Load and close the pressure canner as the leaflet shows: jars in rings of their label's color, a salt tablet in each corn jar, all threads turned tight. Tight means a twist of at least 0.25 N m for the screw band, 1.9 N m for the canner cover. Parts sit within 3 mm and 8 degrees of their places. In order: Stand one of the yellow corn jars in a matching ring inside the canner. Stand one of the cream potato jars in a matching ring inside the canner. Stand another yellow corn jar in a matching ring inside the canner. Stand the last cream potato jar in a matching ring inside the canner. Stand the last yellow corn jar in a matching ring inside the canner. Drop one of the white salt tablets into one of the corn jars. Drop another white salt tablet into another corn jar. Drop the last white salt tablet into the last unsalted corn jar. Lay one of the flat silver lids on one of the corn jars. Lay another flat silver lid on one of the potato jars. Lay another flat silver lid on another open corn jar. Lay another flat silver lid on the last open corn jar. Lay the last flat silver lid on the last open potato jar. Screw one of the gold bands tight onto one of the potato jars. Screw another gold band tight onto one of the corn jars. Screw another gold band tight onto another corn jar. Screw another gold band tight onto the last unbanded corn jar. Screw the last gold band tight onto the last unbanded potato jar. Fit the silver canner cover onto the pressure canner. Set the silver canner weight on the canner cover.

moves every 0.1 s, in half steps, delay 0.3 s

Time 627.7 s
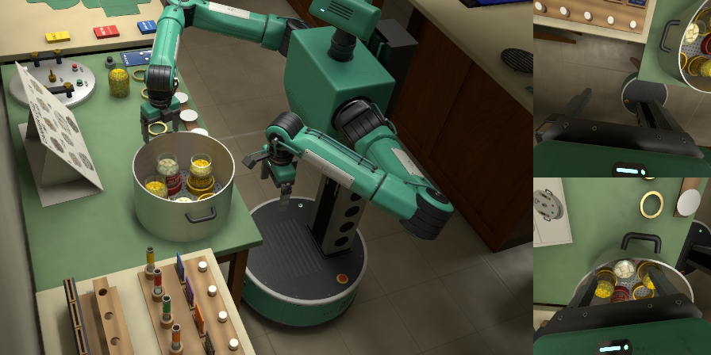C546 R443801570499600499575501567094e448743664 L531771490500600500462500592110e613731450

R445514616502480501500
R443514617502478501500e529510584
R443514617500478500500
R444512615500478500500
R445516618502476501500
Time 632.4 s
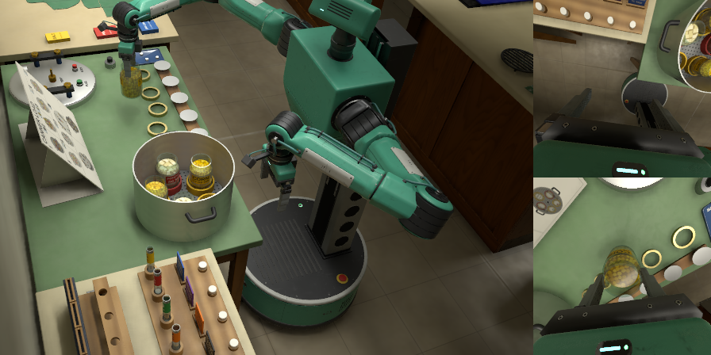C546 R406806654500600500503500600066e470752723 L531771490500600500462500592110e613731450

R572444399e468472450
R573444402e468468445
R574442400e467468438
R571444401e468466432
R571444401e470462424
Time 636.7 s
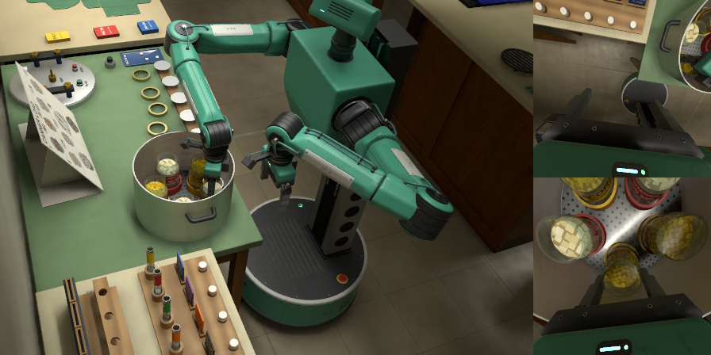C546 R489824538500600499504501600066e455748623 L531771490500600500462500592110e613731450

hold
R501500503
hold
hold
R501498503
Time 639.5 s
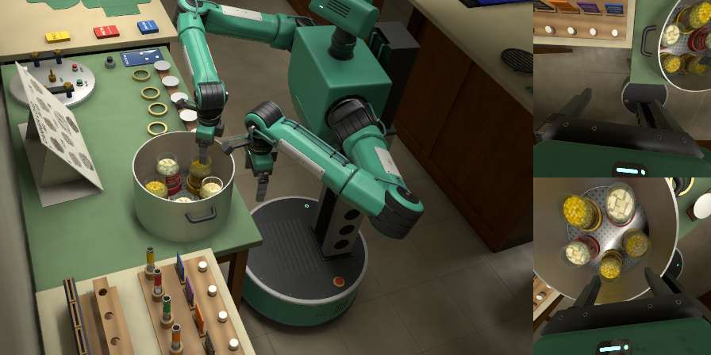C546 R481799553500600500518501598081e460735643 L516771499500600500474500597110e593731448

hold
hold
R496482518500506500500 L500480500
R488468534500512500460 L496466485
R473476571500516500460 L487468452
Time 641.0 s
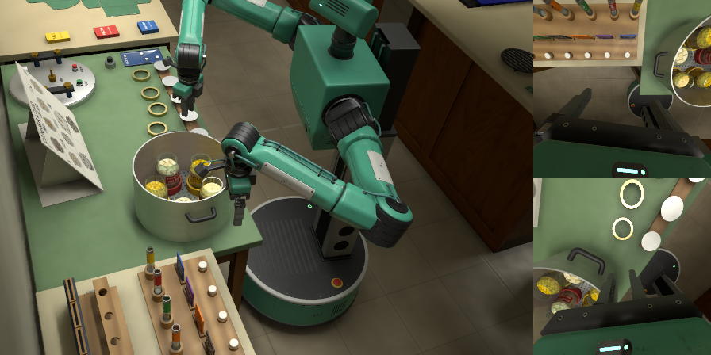C546 R460802602499600499545501589026e464738696 L506771476500600501478499597110e591737447

R453532617500516500500e549520583
R453530619502516501500e550524577
R453532619502518501500e550524568
R453532617500518500500e551522561
R453532617500516500500e550518554
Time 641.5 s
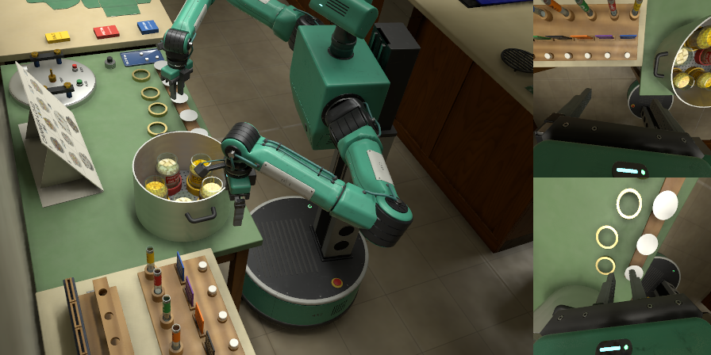C546 R447811634499600499558501581026e476745723 L505771476500600501478499597110e591738447

R453532617502516501500
R453532617502516501500
R454530616500516500500
R453532617500516500500
R453532617502516501500
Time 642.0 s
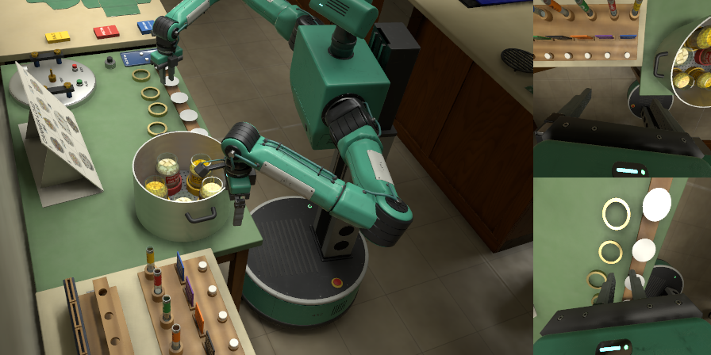C546 R434820666499600500570501571026e490751740 L505771476500600500478499597110e591738447

R453532617501516503500e515508511
R453532617501516503500e508502506
R453530615499516502500e501510503
R453530615500516500500e494514495
R454534616502516501500e485512491
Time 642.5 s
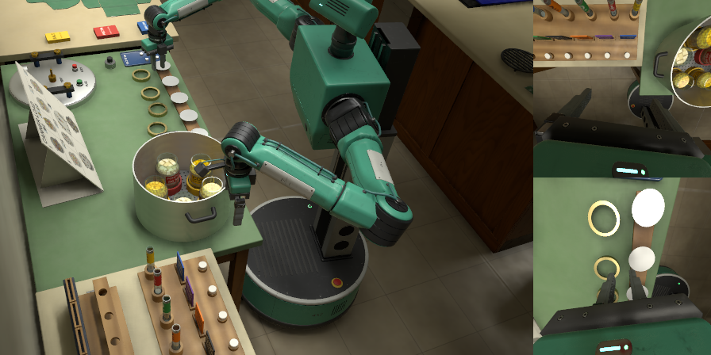C546 R421829698500600500580500560026e498755747 L505771477500600500478499597110e591737447

R453538613502516501500
R455540605501514503500
R468542578501514503500
R481536544502512501500
R493522519502508501500
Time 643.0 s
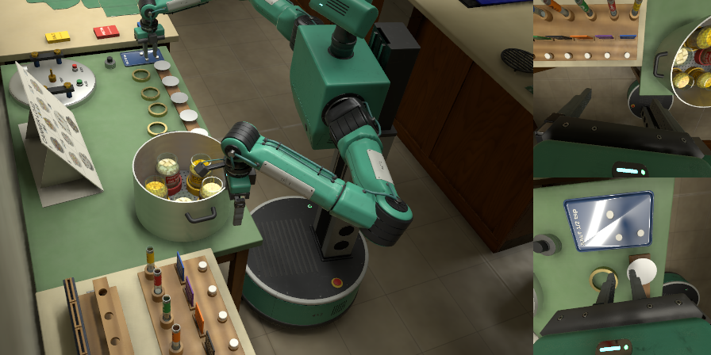C546 R408839729500600500588500547026e496758746 L505771477500600500478500597110e591737447

hold
hold
hold
hold
hold
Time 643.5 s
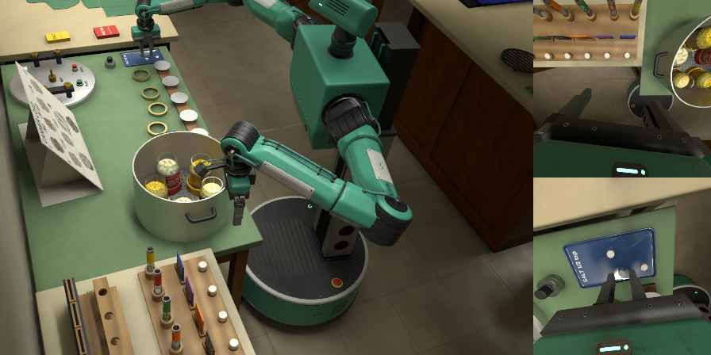C546 R403847741499600500592500539026e492762742 L505771477500600500478500597110e591737447

R502498496
R503498495 L504500497
hold
hold
hold
R501506503
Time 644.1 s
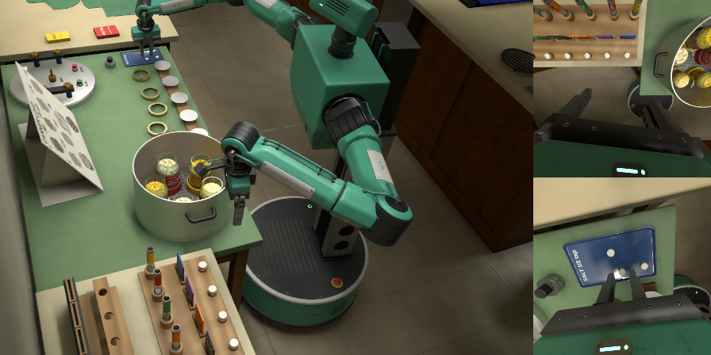C546 R403847740499600501592501539026e492762742 L505771476500600500478500597110e591738447

R500514504
R501520503
R502520501
R503512499
R503504499
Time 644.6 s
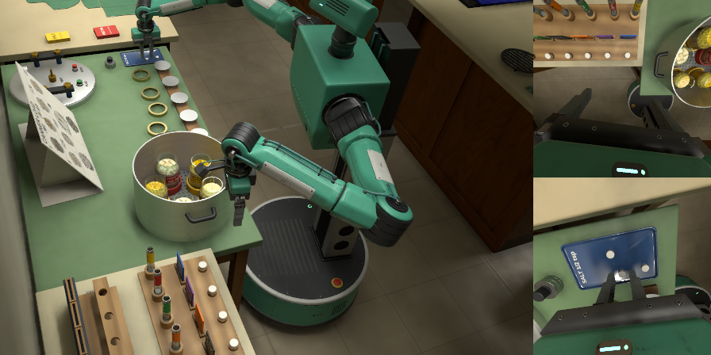C546 R403849741499600501592501539026e492763742 L506771476500600500478500597110e592738447

hold
R502498501500500500485
hold
hold
hold
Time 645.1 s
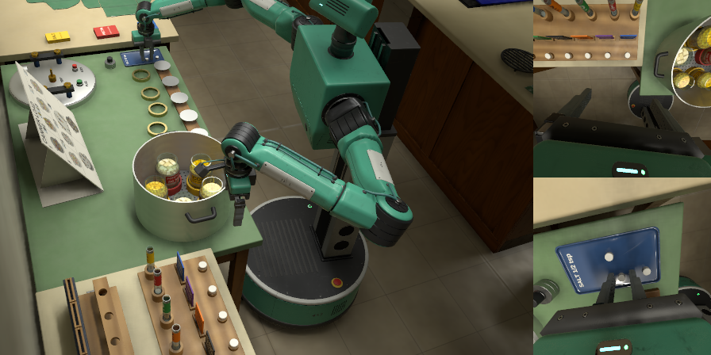C546 R403852741499600501592501539022e491764741 L506771476500600500478500597110e592738447

R502494496
R505478494499504502500
R509456486499508502500
R520436458500512500500 L503498499
R533426425501514498500
R542436401500514500500e525470518 Le496498500
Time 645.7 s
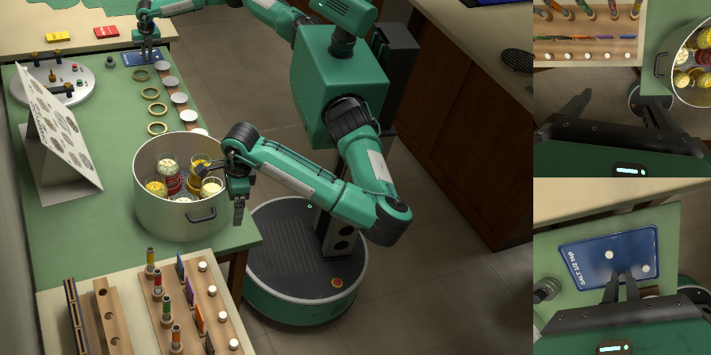C546 R403849740499600500593501537013e492763742 L505771476500600500478500597110e592738447

R547452392500514500500e518478513
R551462387498514499500e510486507
R549468386498514499500e502490501
R549470386498514499500e494490495 L502498501
R550470384499514497500e484490488
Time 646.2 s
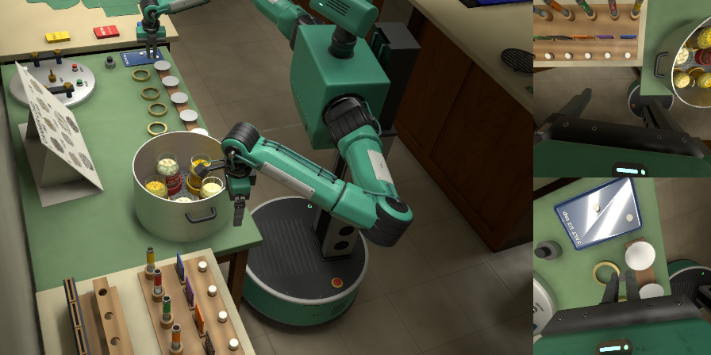C546 R413833717498600501597501526013e499756747 L506771476500600500478500597110e591738447

R550468384499514497500e477488483
R550468384500514500500e471488477
R549468386500514500500e466488473
R549468386498514499500e461482466
R549468386498514499500
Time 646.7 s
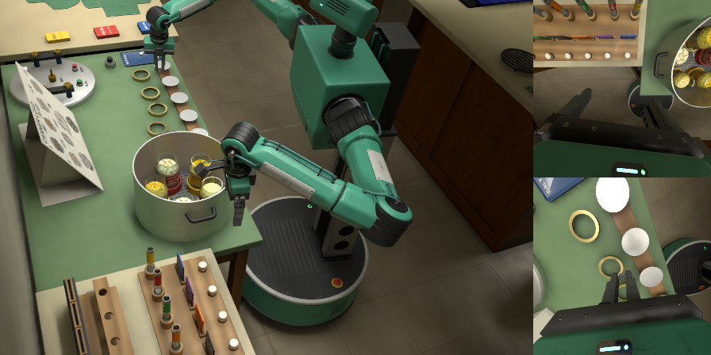C546 R426826687499600500599501513013e497753746 L505771476500600500478500597110e591738447

R549468386500514500500
R549470386500514500500
R549470386498514499500
R548470388498514499500e445476430
R548468388498514499500e445474421
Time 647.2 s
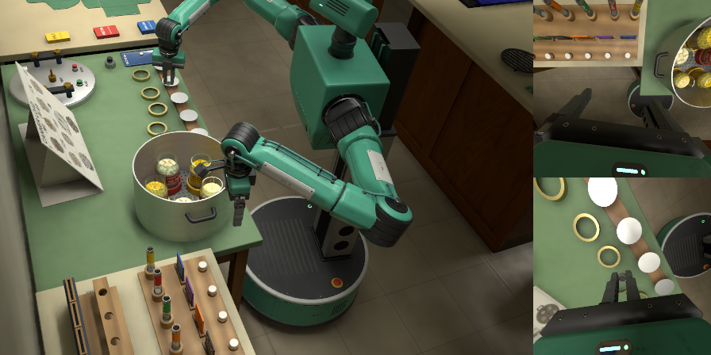C546 R439817656499600500600501500013e487749737 L505771476500600500478500597110e591738447

R548468388500514500500e446472413
R547468387500514500500e449476407
R548468388498514499500e454476401
R548470388498514499500e458476396
R548470388500512500500e463476390
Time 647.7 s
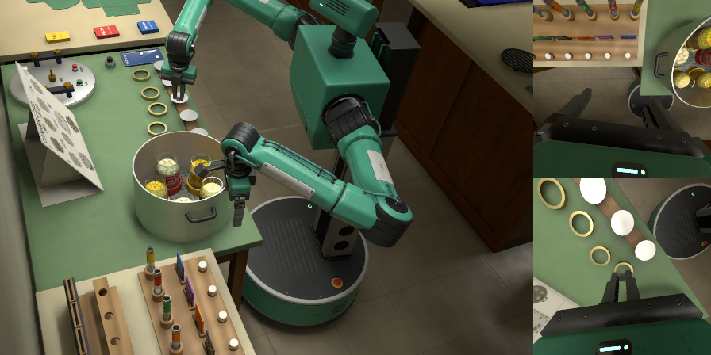C546 R452809625499600500599501487013e472743717 L505771476500600500478500597110e591738447

R549470386499510502500e470478386
R549474386497512501500e479478386
R548478388498516499500
R548488388498516499500
R548502390500514500500
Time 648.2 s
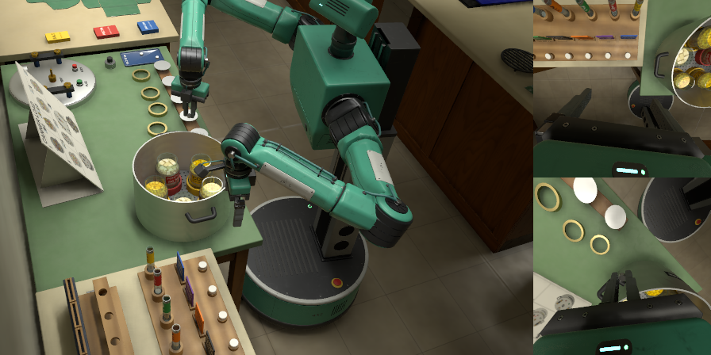C546 R465802594499600500597501475013e462736689 L505771476500600500478499597110e591738447

R537542411500512500500
R526576439497508501500
R513580473
R505560494
R501530503
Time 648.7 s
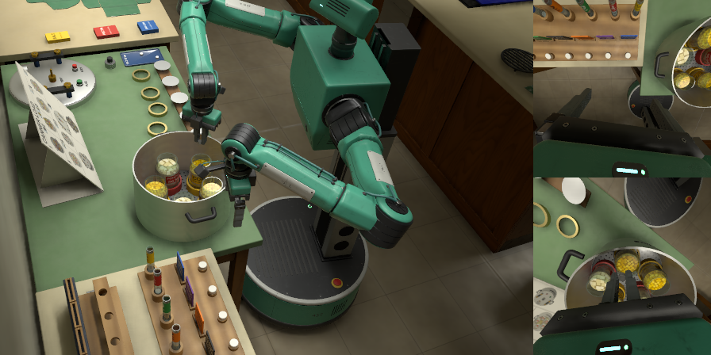C546 R476806566500600501593500463013e460735658 L506771476500600501478499597110e591738447

hold
hold
hold
hold
hold
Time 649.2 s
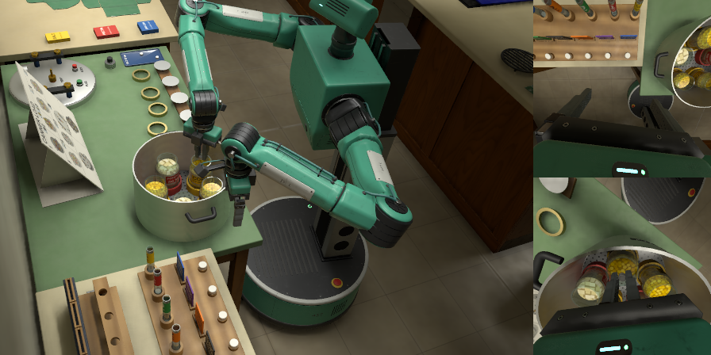C546 R477816563499600499593500462013e459742653 L505771476500600500478499597110e591738447

R502498505
hold
R502498505
hold
hold
hold
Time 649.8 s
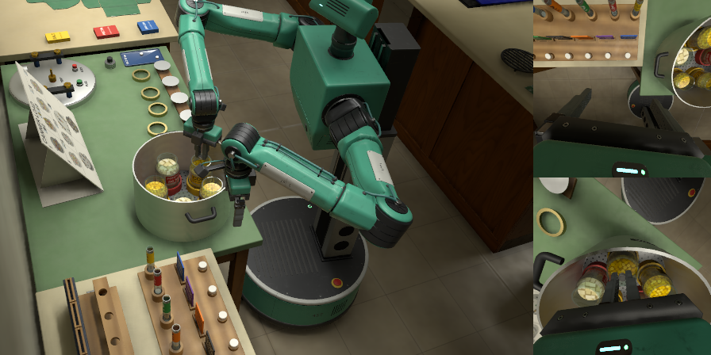C546 R477816564499600499593500462013e459742653 L505771476500600501478499597110e591738447

R502516501
R502534501
R501542503
R501538503
R501522503e500508496
hold
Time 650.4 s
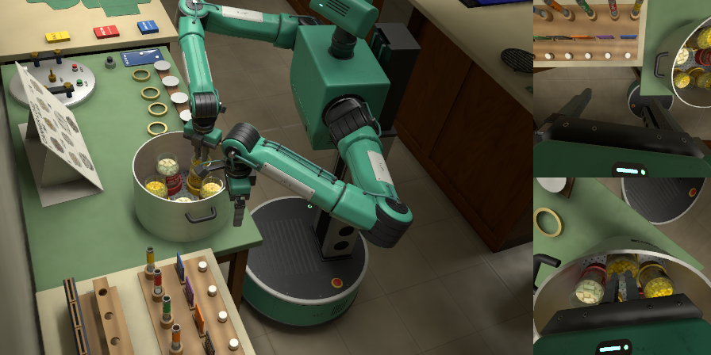C546 R477820564499600499593500462013e459744653 L506771476500600501478499597110e591738447

hold
hold
R502502501
R504504502500500500509
hold
hold
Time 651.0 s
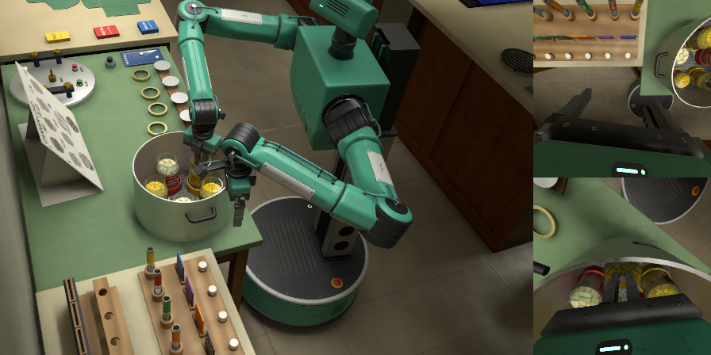C546 R477825564499600499593500462013e459746652 L505771476500600501478499597110e591738447

hold
R501494503
R501476503500502500500
R500450504500506500500
R497416516500508500500
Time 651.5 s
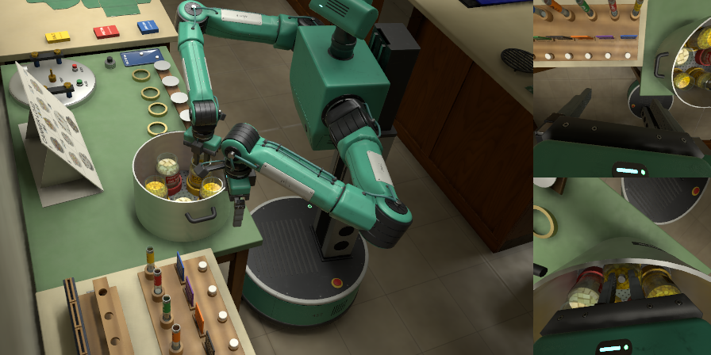C546 R477826564499600499593500462022e459746652 L505771476500600501478499597110e591738447

R492394532500512500504
R482406562500516500500
R472434593500516500500
R464470614500516500500
R461496621501514498500e512498616
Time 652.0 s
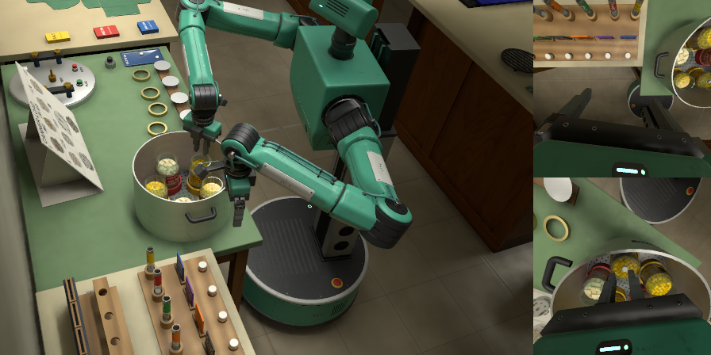C546 R476810567499600499590500457023e460738657 L505771476500600501478499597110e591738447

R458512622503512499500
R460518618502512501500
R462526619500512500500
R461528621500512500500
R463530622500512500500e544520603
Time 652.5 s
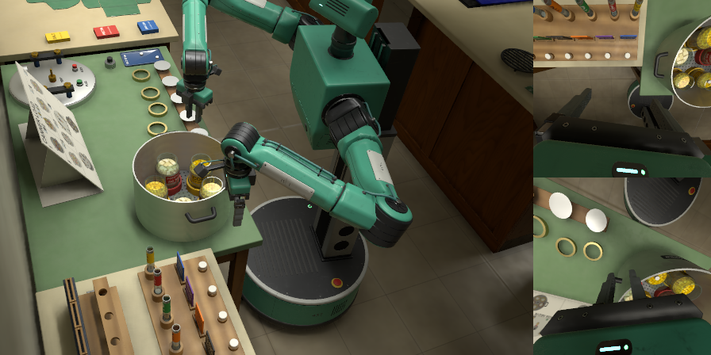C546 R466802595500600499583500445026e462734688 L505771476500600501478499597110e591738447

R462530619502512501500
R462528619502512501500
R460530618500512500500
R460530618500512500500
R462530617500512500500e557522567
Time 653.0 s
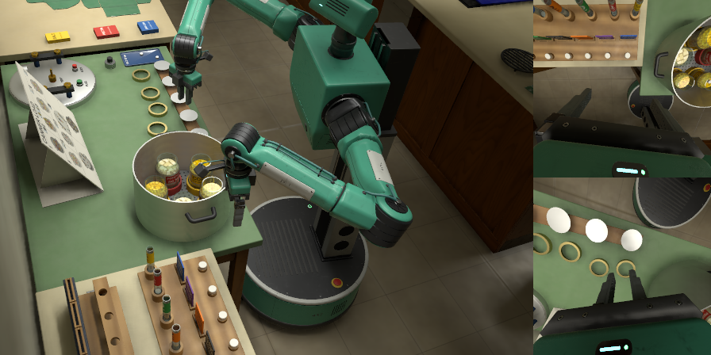C546 R455810627499600499577500436026e473740717 L505771476500600501478499597110e591738447

R462528617502512501500e559518563
R460528618502512501500e553522552
R461530616500512500500e553518547
R461530616500512500500
R461528616502512501500
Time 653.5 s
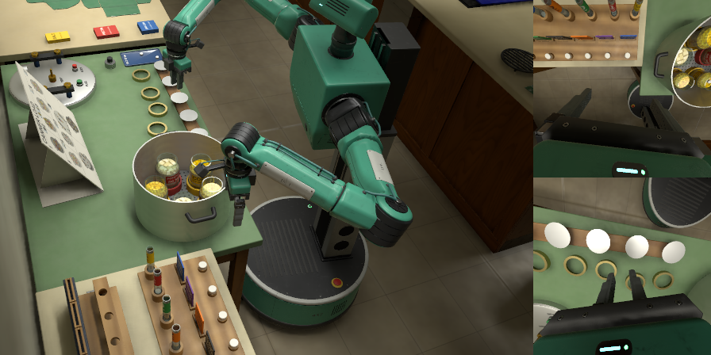C546 R444819659499600499569500427026e489748739 L505771476500600501478499597110e591738447

R461528616502512501500
R461530616499512502500
R460530618499512502500
R460530618502512501500e515508509
R461530616502512501500e505502503
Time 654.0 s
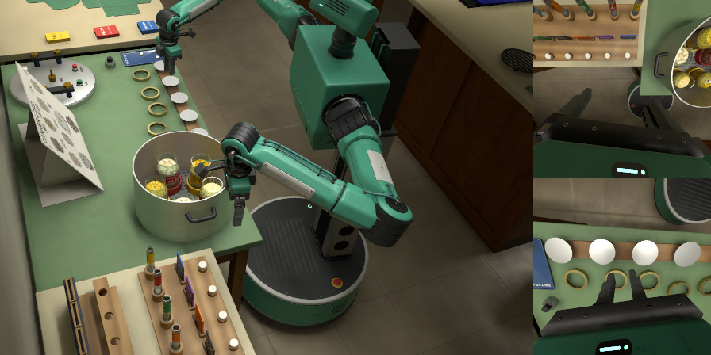C546 R433827690500600500560500420026e502753750 L505771476500600500478499597110e591738447

R461530616502512501500
R461528615502512501500
R460534614501510503500
R463540606501510503500
R473540576500510500500
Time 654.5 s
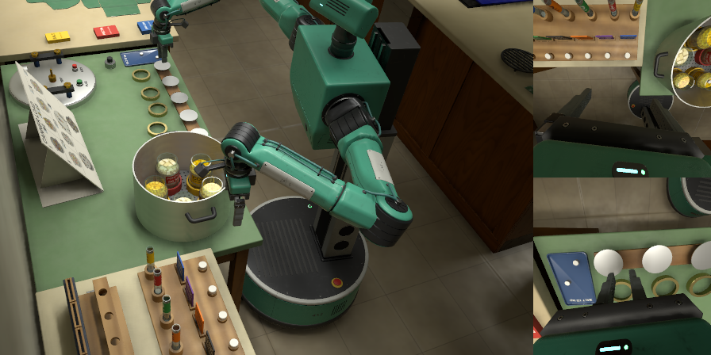C546 R422836722500600500551500414026e506755752 L505771476500600500478500597110e591738447

R484534543500510500500
R492520516
hold
hold
hold
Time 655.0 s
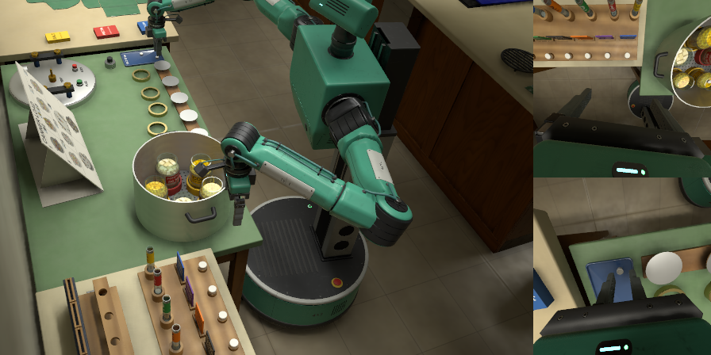C546 R413846746500600499542500409026e501759749 L505771476500600500478500597110e591738447

hold
hold
R502498496
R503498495
hold
hold
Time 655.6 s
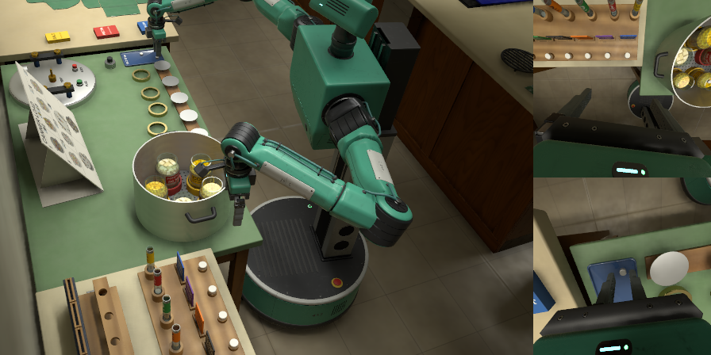C546 R413847746499600500542500409026e501760749 L505771476500600500478500597110e591738447

hold
R502514501
R500530500
R500526500
R503510499
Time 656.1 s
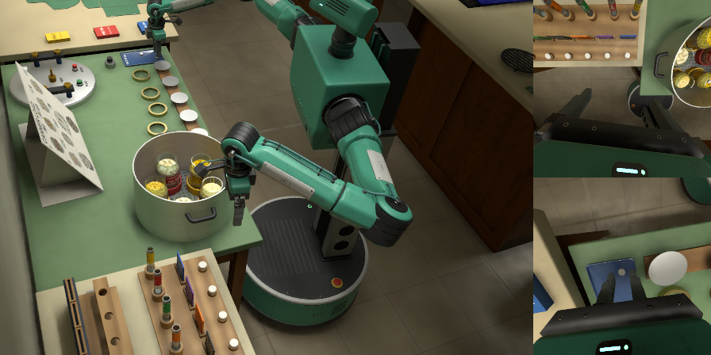C546 R413847746499600500542500409026e501760749 L505771476500600500478500597110e591738447

hold
R503496499502502501485
Re495492496
R500498500500500500500
hold
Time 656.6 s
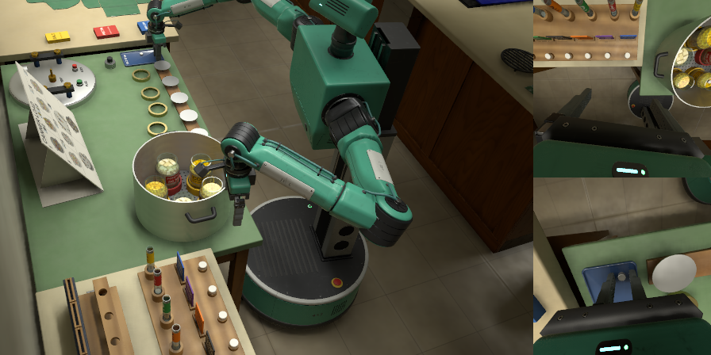C546 R413852746499600500542500409024e500761748 L505771476500600500478500597110e591738447

R503496499
R505476494500502500500
R509454485499504502500
R520434452499506502500
R531426420500508500500
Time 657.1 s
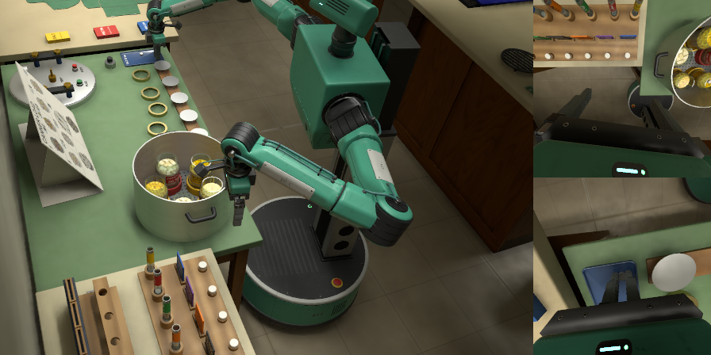C546 R413851746499600500541501409013e499760748 L505771476500600500478500597110e591737447

R539436394501510498500
R543454385501508498500
R545464382500508500500
R546468380498508499500e495488496
R546468380498508499500e485486491
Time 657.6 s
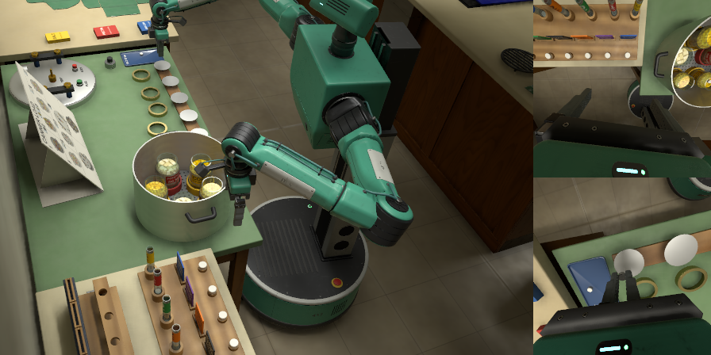C546 R420835727499600501535501406013e506756752 L506771476500600500478500597110e591737447

R545468377498508499500e473488483
R545468377500508500500e465486477
R546468380501508498500e458482471
R546468380498508499500
R545468382498508499500
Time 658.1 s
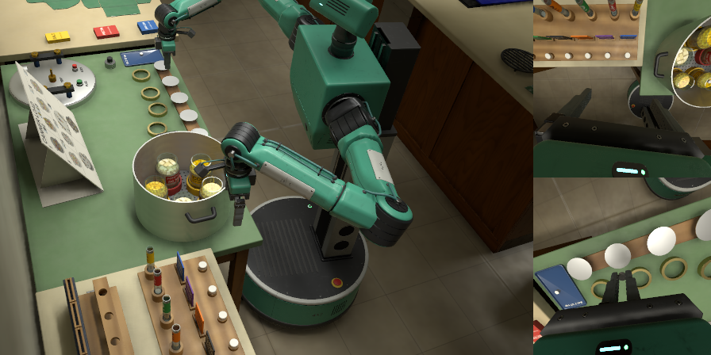C546 R431827695499600500528501404013e505753752 L505771476500600500478500597110e591738447

R545468382498508499500
R545470382498508499500e440474445
R545470382500508500500
R543468381500510500500
R543468381498510499500
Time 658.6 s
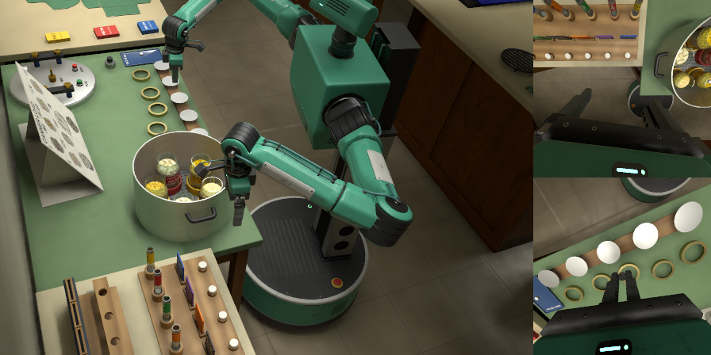C546 R443819663499600500520500402013e493749743 L505771476500600500478500597110e591738447

R545468382498508499500e436472410
R544468384500508500500e440468403
R545468382500508500500e444470398
R545468382498508499500e451472388
R545468382498508499500
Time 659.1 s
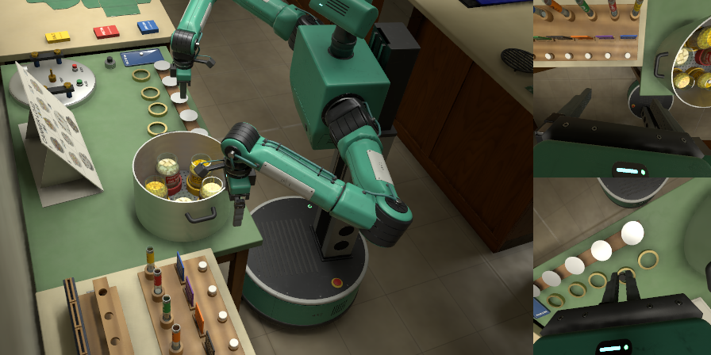C546 R455811630499600500512500401013e476742723 L505771476500600500478500597110e591738447

R542470383498508499500
R544472384500506500500
R544478384500508500500
R545484382497510501500e488482375
R546500380497510501500
